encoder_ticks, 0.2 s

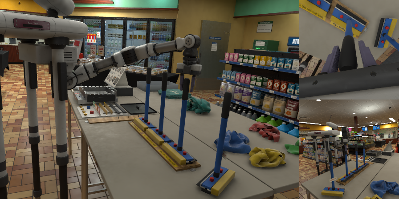R joints 31 114 92 52 69 103 -104, 561 -545 370, -2 0 -100, 32 -95 -1, 40. Torso joints 679. Base. Camera -419 -1160 583, 73 64 -24, 66 -74 6
2402,3339,3091,2645,2835,3222,861,40,679,0,0,2048

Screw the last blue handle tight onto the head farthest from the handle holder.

2403,3354,3120,2647,2809,3208,513,40,679,0,0,2048
